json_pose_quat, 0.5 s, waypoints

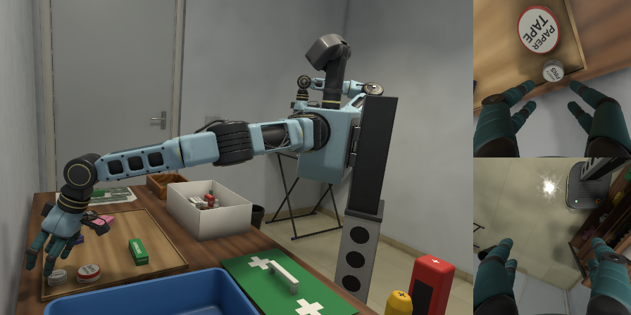R 263 -393 328, 0 0 -100, 0 100 0, 112, tips 19 -66 131, 19 66 131, -19 66 131, -19 -66 131. L 472 712 63, 32 19 -93, -52 86 0, 51, tips 18 34 131, 19 -33 131, -19 -33 131, -19 33 131. Base. Camera -146 1064 439, 44 -88 -19, -88 -47 8
{"right": {"position": [0.263, -0.393, 0.328], "rotation": [0.001, 0.000, -1.000, 0.000], "gripper": 0.112, "thumb": [0.019, -0.066, 0.131], "index": [0.019, 0.066, 0.131], "middle": [-0.019, 0.066, 0.131], "ring": [-0.019, -0.066, 0.131]}, "left": {"position": [0.472, 0.712, 0.063], "rotation": [0.184, -0.264, 0.946, 0.051], "gripper": 0.051, "thumb": [0.018, 0.034, 0.131], "index": [0.019, -0.033, 0.131], "middle": [-0.019, -0.033, 0.131], "ring": [-0.019, 0.033, 0.131]}, "base": [0.000, 0.000, 0.000]}

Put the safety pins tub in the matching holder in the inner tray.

{"left": {"position": [0.469, 0.712, 0.037], "thumb": [0.019, 0.034, 0.131], "index": [0.019, -0.034, 0.131]}}
